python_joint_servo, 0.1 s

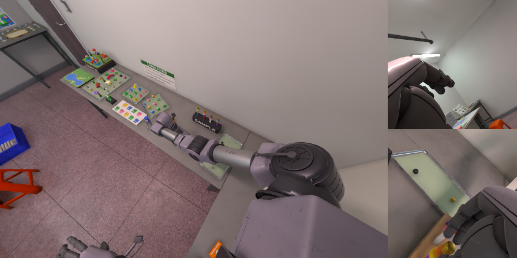R joints 40 3 33 -6 -110 168, 472 -348 165, -1 -1 -100, -99 -17 1, 21, tips 15 29 124, 22 65 125, 5 65 125, -11 40 65, -27 37 59. L joints -26 8 136 136 31 -134, 443 257 384, 75 26 -61, -59 -17 -79, 96, tips 15 12 123, 26 -105 124, 5 -106 125, -16 -106 122, -40 -102 103. Torso joints 666. Base. Camera 197 -56 983, 28 -42 -87, -83 -55 0
right.servo_j([0.704, 0.047, 0.580, -0.104, -1.923, 2.924])
right.gripper.move(0.021)
right.move_thumb(0.015, 0.029, 0.124)
right.move_index(0.022, 0.065, 0.125)
right.move_middle(0.005, 0.065, 0.125)
right.move_ring(-0.011, 0.040, 0.065)
right.move_little(-0.027, 0.037, 0.059)
left.servo_j([-0.448, 0.145, 2.376, 2.372, 0.550, -2.337])
left.gripper.move(0.096)
left.move_thumb(0.015, 0.012, 0.123)
left.move_index(0.026, -0.105, 0.124)
left.move_middle(0.005, -0.106, 0.125)
left.move_ring(-0.016, -0.106, 0.122)
left.move_little(-0.040, -0.102, 0.103)
torso.move(0.666)
base.move(0.000, 0.000, 0.000)

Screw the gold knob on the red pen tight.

right.servo_j([0.634, 0.017, 0.688, -0.231, -1.921, 2.741])
right.move_thumb(0.015, 0.028, 0.124)
right.move_index(0.023, 0.066, 0.125)
right.move_ring(-0.011, 0.040, 0.066)
right.move_little(-0.028, 0.037, 0.059)
left.servo_j([-0.451, 0.149, 2.378, 2.371, 0.552, -2.334])
